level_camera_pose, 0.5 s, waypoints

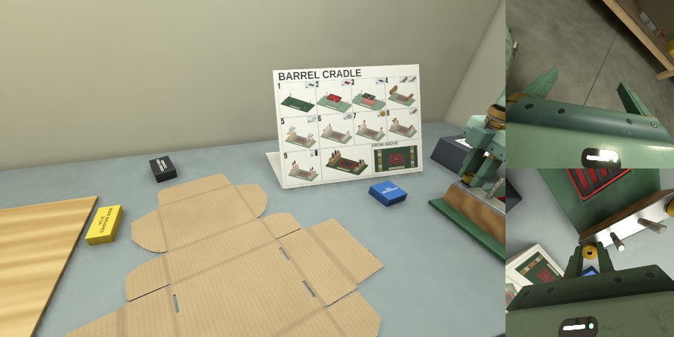R 477 297 403, 1 100 0, -4 0 -100, 25. L -285 853 -418, 29 51 -81, -82 -31 -48, 110. Base. Head -14 34. Camera 1236, 0 56 83, 100 0 0
R619574351501600500496500400025 L429713145529551419418469452110 B500500500 E500500

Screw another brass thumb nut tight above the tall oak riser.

R619574351501600500408500460019
